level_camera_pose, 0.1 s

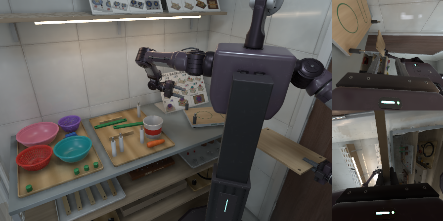R 748 774 898, -50 3 86, 0 100 -3, 12. L 124 591 1330, 93 16 -32, 12 -98 -14, 44. Base. Camera 823, 1 48 88, 100 -2 0
R687694474450503586500600497012 L531648582593516468512402486044 B500500500

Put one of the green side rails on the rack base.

R687693475450500586498600499000 L524651581589529464521405477044
